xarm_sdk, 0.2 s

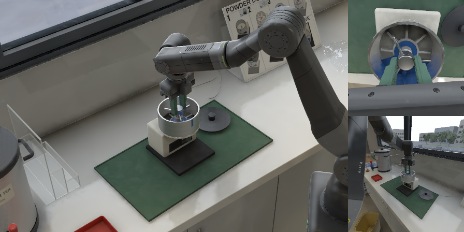R 604 -178 198, 0 0 -100, -50 -86 0, 29. Camera 276 1210 1367, 18 -74 -64, -98 -21 -4
arm.set_servo_cartesian([604.5, -178.5, 197.8, 179.8, 0.1, -30.2])
arm.set_gripper_position(225)

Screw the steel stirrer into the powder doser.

arm.set_servo_cartesian([604.6, -178.7, 193.1, 179.8, 0.0, -30.2])
arm.set_gripper_position(2)
